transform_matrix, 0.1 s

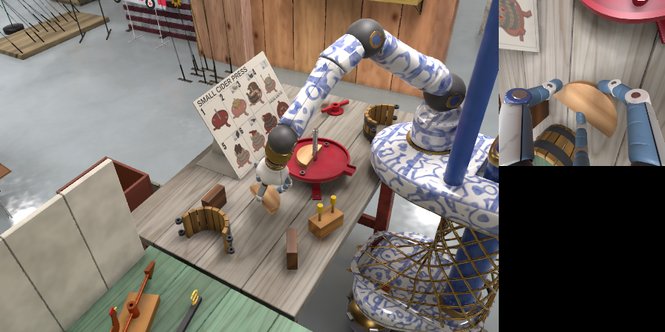R 360 460 76, 36 -11 -93, -88 29 -37, 59, tips 0 -42 146, 31 18 147, -30 16 147. Base. Camera -268 1154 914, 55 -55 -62, -75 -66 -8
matrix: -0.309 -0.882 0.357 0.360 -0.951 0.289 -0.110 0.460 -0.006 -0.373 -0.928 0.076; gripper: 0.059; thumb: 0.000 -0.042 0.146; index: 0.031 0.018 0.147; middle: -0.030 0.016 0.147
base: 0.000 0.000 0.000

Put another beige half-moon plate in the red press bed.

matrix: -0.462 -0.831 0.309 0.327 -0.887 0.433 -0.160 0.433 -0.001 -0.348 -0.938 0.101; gripper: 0.044; thumb: 0.000 -0.041 0.146; index: 0.016 0.016 0.144; middle: -0.015 0.013 0.143
